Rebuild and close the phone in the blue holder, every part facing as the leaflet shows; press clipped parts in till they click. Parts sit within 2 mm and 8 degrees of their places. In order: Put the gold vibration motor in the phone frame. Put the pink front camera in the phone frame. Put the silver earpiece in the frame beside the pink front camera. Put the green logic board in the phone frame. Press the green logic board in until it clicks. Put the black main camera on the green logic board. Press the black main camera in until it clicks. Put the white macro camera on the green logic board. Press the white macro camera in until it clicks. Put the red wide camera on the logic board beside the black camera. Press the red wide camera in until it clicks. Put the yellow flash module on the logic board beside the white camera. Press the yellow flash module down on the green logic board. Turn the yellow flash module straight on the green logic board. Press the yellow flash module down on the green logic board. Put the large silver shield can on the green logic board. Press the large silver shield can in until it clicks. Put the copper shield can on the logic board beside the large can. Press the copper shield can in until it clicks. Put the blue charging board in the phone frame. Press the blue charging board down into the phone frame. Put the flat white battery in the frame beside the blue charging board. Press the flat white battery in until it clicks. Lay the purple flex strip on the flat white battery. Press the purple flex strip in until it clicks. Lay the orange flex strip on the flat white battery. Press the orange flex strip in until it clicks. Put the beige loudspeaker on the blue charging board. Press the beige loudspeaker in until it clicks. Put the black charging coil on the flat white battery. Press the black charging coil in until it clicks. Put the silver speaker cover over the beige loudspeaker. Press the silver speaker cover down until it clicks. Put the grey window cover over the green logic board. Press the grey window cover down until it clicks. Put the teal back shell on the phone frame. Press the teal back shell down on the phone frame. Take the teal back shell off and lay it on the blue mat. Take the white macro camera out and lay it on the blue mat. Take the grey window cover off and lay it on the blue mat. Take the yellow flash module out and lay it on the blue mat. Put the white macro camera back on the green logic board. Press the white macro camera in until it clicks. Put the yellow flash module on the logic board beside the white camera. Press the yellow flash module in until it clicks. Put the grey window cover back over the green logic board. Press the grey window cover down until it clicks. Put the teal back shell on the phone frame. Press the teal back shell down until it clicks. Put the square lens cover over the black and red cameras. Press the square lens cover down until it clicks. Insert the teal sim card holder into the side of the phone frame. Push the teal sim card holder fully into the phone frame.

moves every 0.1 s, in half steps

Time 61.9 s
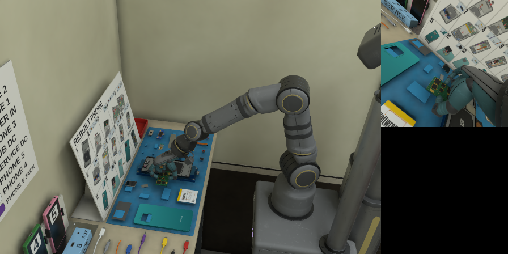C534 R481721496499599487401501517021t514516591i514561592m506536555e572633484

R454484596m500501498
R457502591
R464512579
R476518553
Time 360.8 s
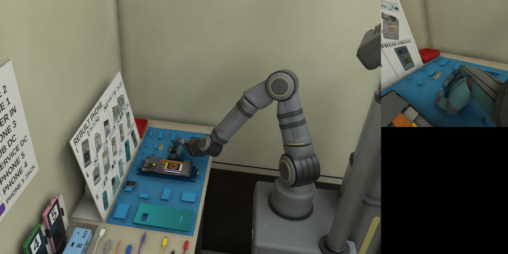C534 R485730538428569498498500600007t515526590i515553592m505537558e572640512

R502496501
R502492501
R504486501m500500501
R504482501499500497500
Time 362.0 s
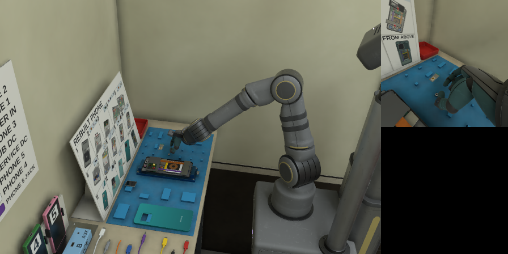C534 R487723538456590499499500600007t514526590i515553592m506537563e573636502

R500492500498500474500
hold
hold
hold
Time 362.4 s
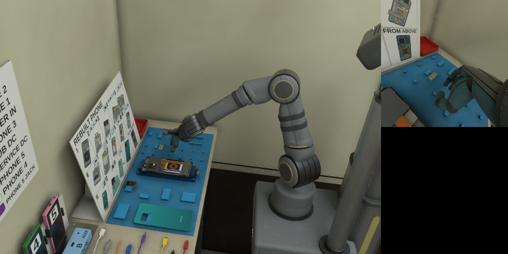C534 R487722538466594498499502600007t514526590i515553592m506537563e571637503

R492500493497500497500
R483500486489500494500
R469500473478502489500e482520536
R459500465471502484500
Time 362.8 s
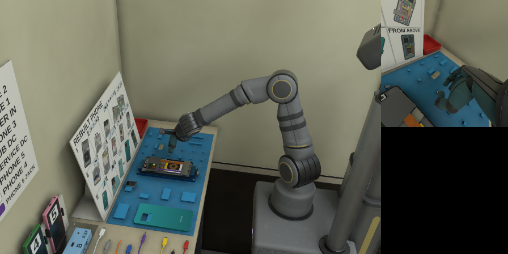C534 R486723536468595495499505600007t514526590i515553592m506537563e570638506

R453500457466502481500
R451500457466502481500
R457502458468502483500
R463502465473502487500
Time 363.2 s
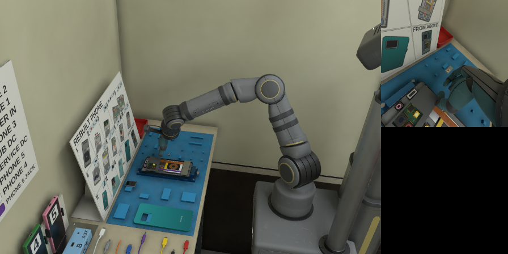C534 R477723527480595474503527596007t514526590i515553592m506537563e562645514

R475502475480502491500
R482500486487502494500
R490500492
R495500496496500499500
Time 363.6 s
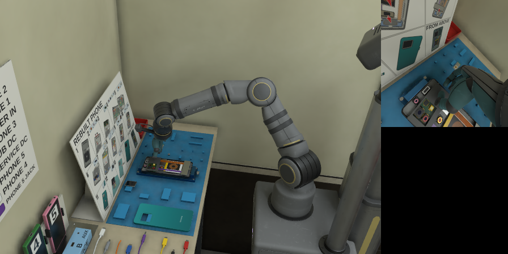C534 R473723523485592465506536593007t514526590i515553592m506537563e557650517

hold
R498500499
hold
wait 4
R501500498
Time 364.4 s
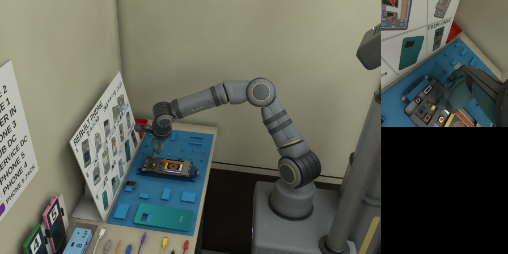C534 R473723523485592464505537593007t514526590i515553592m506537563e557650517

R499500496
R499500496
R499500496
Ri500499500
hold
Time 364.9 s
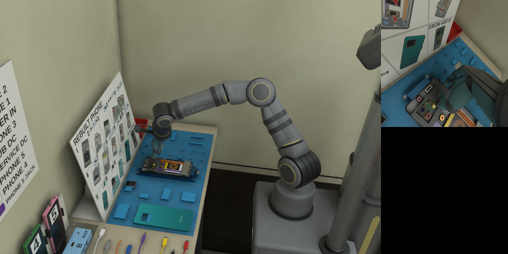C534 R473723522485592464505537593007t514526590i515553592m506537563e557650517

hold
R499498497
R499498496
R499496496
Ri500498500
R499496497
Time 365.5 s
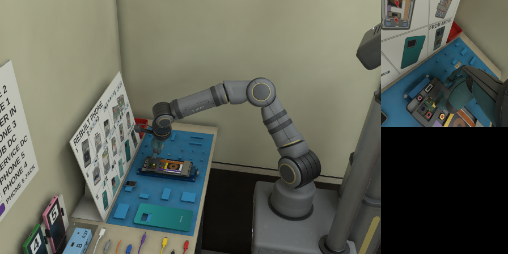C534 R473723522485592464506537593008t514526590i515555592m506537563e557650516

R499496497
Ri500497499
Ri500496499
hold
Ri501495498
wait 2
R499496497i501494497
R499496496
R499494496
R499492496i501493496
hold
R499494496
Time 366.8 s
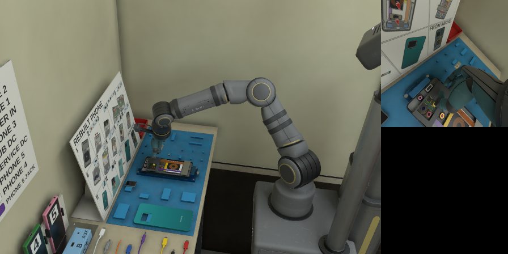C534 R473722521485592464506537593008t514526590i514556593m506537563e557650516

R499494496500500500500i501491495
Ri502491495
hold
Ri502490494
R499492496
Ri502489493
R500488494
Ri502488493
Ri501495498
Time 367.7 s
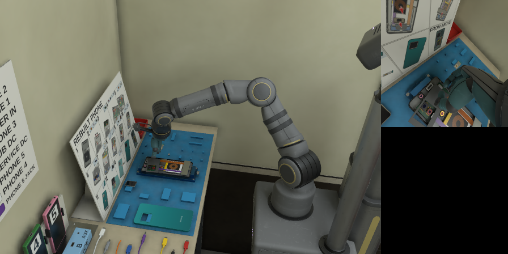C534 R473721520485592464506537593004t514526590i516546587m506537563e557649516

Ri499505504
hold
Ri499506504
hold
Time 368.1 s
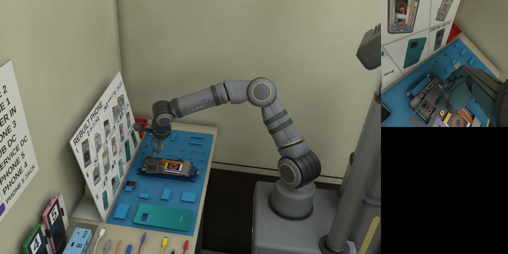C534 R473721520485592464506537593005t514526590i515550591m506537563e557649516

R500498500t500498500i499504501
R499498497504500499500t500493501i499509500
R499498496511498499500t499489501i498511499
R499498491521498499500
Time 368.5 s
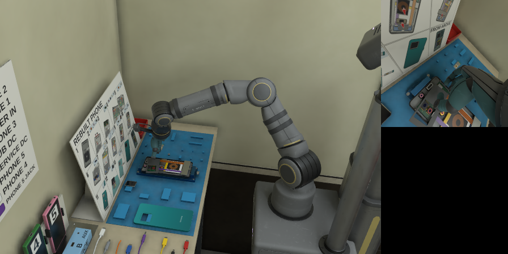C534 R473720520485593466506535594015t514520591i514559592m506537563e557649515

R499498489530498497500t499495500i499505500
R498498487535498497500t500498499
R501500485535498497500
R501500485532498498500
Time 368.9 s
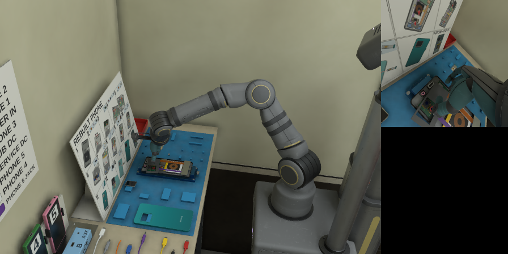C534 R473720519487598485505516599023t514515591i513564592m506537563e555647510

R499500489528498499500
R499500491521498499500
R499500496515500499500
R501502498
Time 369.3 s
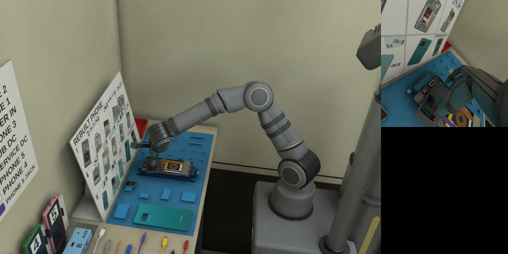C534 R473721517488599499504501600023t514515590i513564592m506537563e552647506

R500506500
hold
R500504500
hold
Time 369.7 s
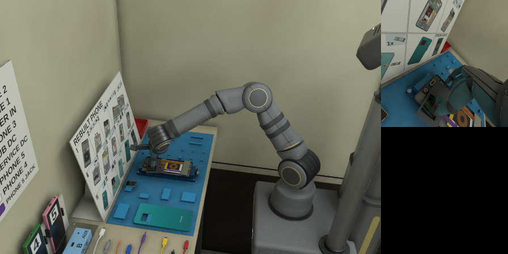C534 R473721517488599501504500600023t514515590i513564592m506537563e552647506

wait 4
Rt500498500i500502500
R500500500500498500500
Rt499498500i500502500
hold
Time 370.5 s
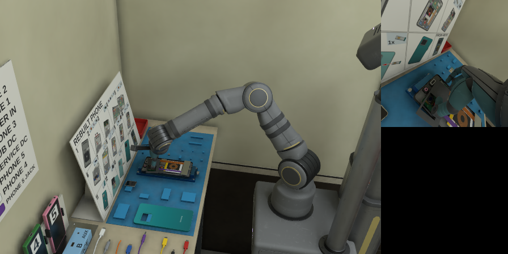C534 R473722517488599500503500600026t513513590i513566592m506537563e552647506

R499500502
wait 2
R500502500
R500504500501502503500
R500506500
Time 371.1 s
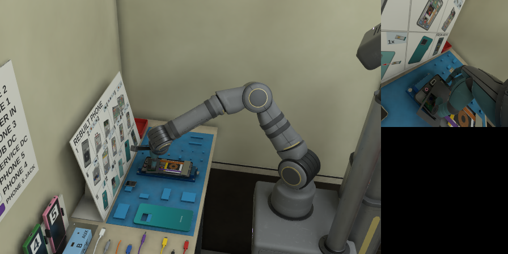C534 R473722517488599501504500600026t513513590i513566592m506537563e552647506

R500506500
hold
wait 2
R499498502
R499496502
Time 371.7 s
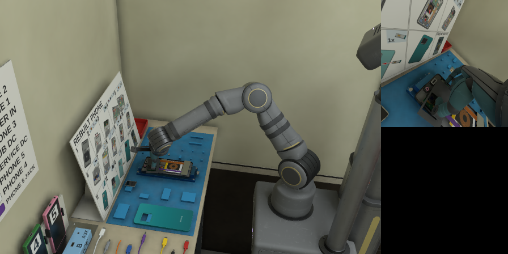C534 R473723517487599501504499600026t513513590i513566592m506537563e551648506

R500498500
R500500500
Rt500502500i500497500
Rt501505500i501495500
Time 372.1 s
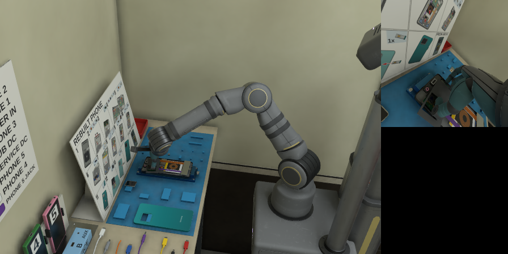C534 R473723517487599501504499600026t513513590i513565592m506537563e551648506

hold
Ri500497500
hold
Rt500497500
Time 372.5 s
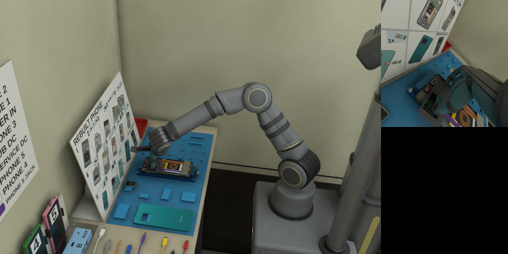C534 R473723517487599501504499600020t514517591i514561592m506537563e551648506

Rt500499500i501496499m500500498
Rt500500499m500500497
Rt500502499
Rt500503499i500496499m500500497
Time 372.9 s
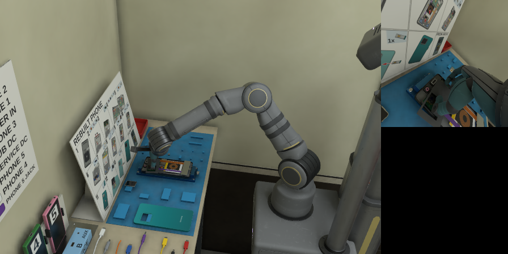C534 R473723517487599501504499600019t514516590i514559591m506537560e551648506

R500496500t500503500i500499500m500500497
R500494500t500501501i499503501m500500503
R500492500
R501492503
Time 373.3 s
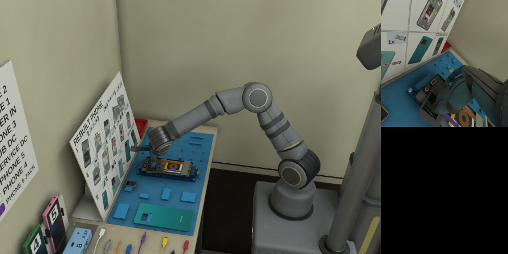C534 R473722517487599501504499600018t514518591i514559592m506537561e552647506

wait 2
R500498500
R500500500
R500502500
R500506500
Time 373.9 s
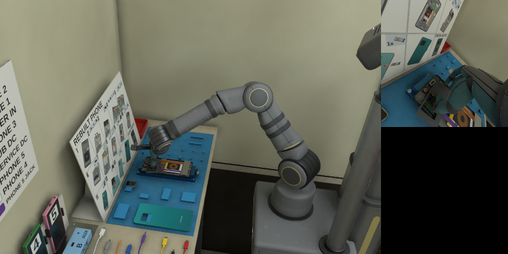C534 R473721517487599501504499600018t514518591i514560592m506537562e552647506

R500506500
R500506500t500496500i500504500
Rt499494500i499506500
hold
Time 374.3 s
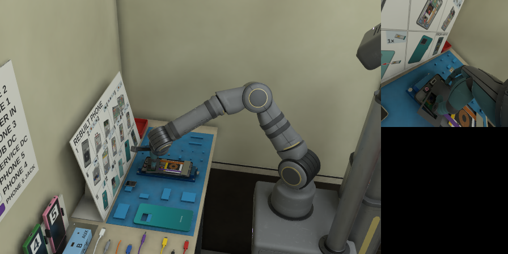C534 R473723517487599501504499600023t514515591i514563592m506537562e552647506

hold
hold
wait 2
R499496502
R499492502
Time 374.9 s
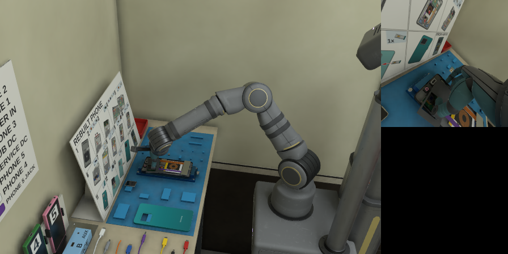C534 R473722517487599501504499600027t513512591i513566592m506537562e552647506

R499488502
R500490500
R500492500
hold
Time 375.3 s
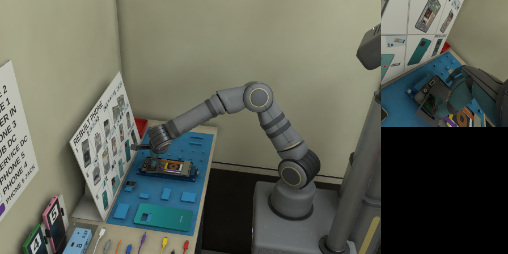C534 R473721517487599501504499600027t513512591i513566592m506537562e552647505

hold
hold
R499506502501500498500
R499510502499498497500
R499512502
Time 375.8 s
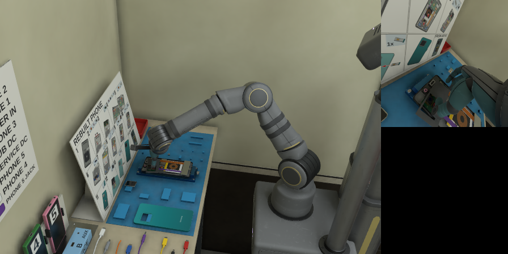C534 R473722517488599501504499600027t513512591i513566592m506537562e552647506

R499508502
R502506501
hold
R500502500
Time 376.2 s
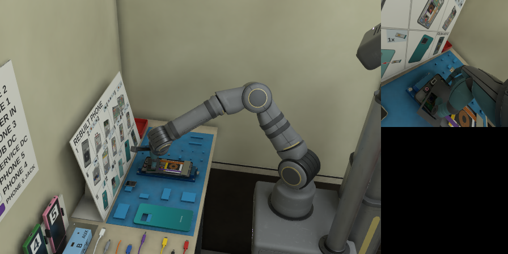C534 R473723517488599501503500600027t513512591i513566592m506537562e551648506

hold
hold
hold
Rt501503500i501497500
Rt501505500i501495500
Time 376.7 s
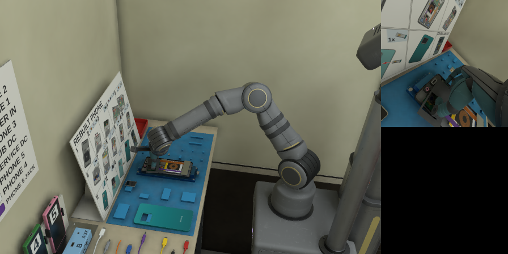C534 R473723517488599501503500600027t513513591i513566592m506537562e551648506

hold
hold
hold
hold
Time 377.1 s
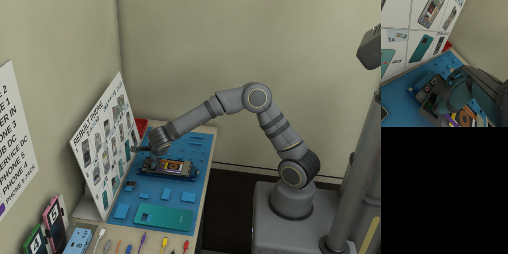C534 R473723517488599501503500600020t514517591i514562592m506537562e551648506

Rt499499499i500497499m500500499
Rt499500499i500496498m500500497
hold
Rt501502499i501496499m500500497
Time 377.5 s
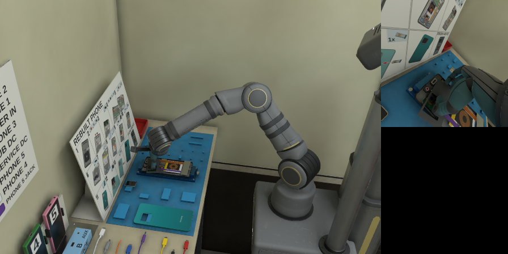C534 R473723517488599501503500600020t513516590i514560591m506537560e551648506

R500496500m500500497
R502494501t500502500
R499492502t500502500i500499500m500500497
R499492502t500500501i499504501m500500505
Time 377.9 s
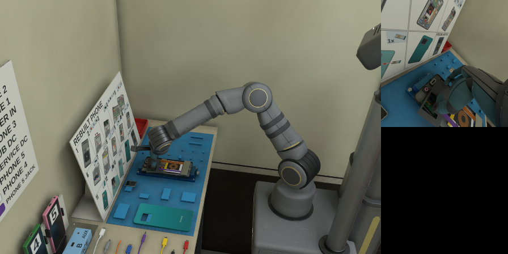C534 R473722517488599501503500600017t514518590i515557590m506537557e552647506

R499490502m500500505
hold
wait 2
Rt500497500i500503500
Rt499495500i499505500
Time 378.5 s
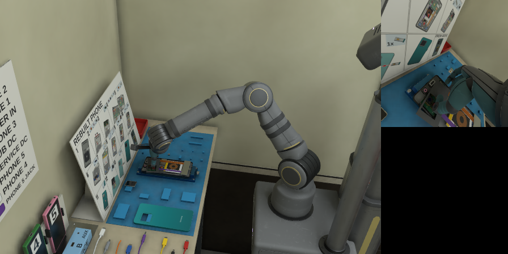C534 R473721517488599501503500600020t514517591i514561591m506537562e552647506

hold
hold
hold
R499502502494498500500
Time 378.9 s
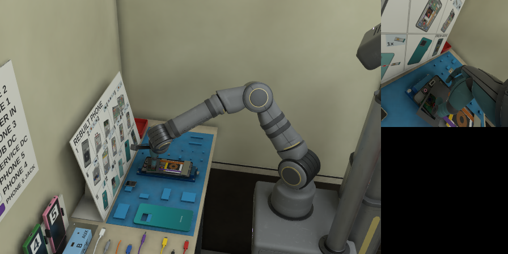C534 R473721517488599500503500600026t513513591i513566591m506537562e552647506

R501504504489496501500
R501508504
R501508503
R500508500498500499500
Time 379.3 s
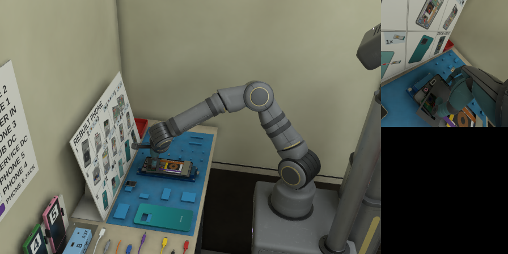C534 R473722518488599496501505600026t513513591i513566591m506537562e553647507

hold
R499504502
hold
hold
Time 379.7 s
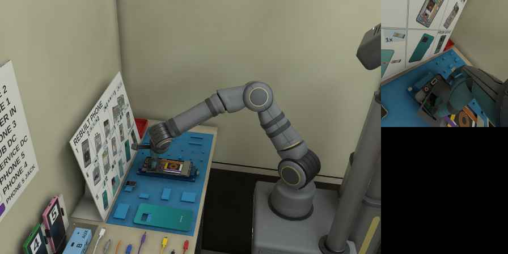C534 R473723518488599495502505600025t513514591i513565591m506537562e553647507

hold
Rt500503500i500497500
Rt500501500i500499500
Rt500503499i500497499m500500498
Rt501503500i500497500m500500501
Rt500501500i500498500m500499500
Rm500500501
Rt500499500i500499500
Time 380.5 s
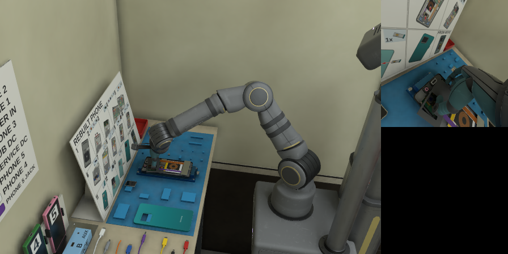C534 R473723518488599495502505600021t513516590i514562591m506537562e553647507

Rt500502499i500497499m500500499
Rt501500500i500499500m500500501
Rt500503500i500497500m500500499
Rm500500497
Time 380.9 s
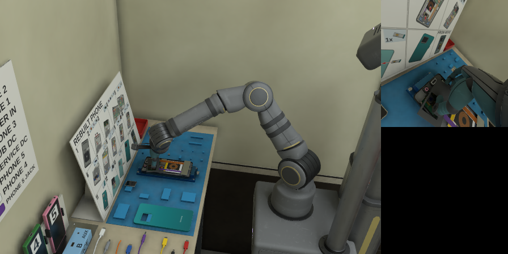C534 R473723518488599495502505600020t513516590i514561591m506537562e553647507

Ri500497499m500500497
Rt501504499i501496499m500500497
Rm500500497
Rt500503499i500497499
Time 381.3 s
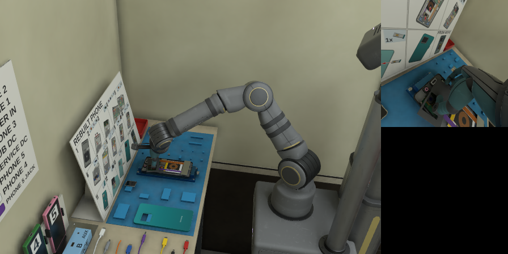C534 R473723518488599495502505600020t514517591i514560592m506537558e553647507

Rt500502499
R500498500i500500499m500500501
Rt500499501i499503501m500500505
hold
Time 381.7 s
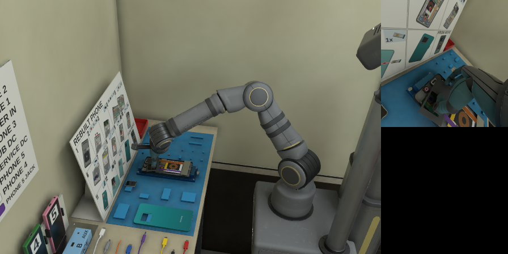C534 R473723518488599495502505600017t514519590i514559591m506537558e553647507

Ri500502501m500500504
Rt500498500i500502500
hold
R499496502t500496500i500504500
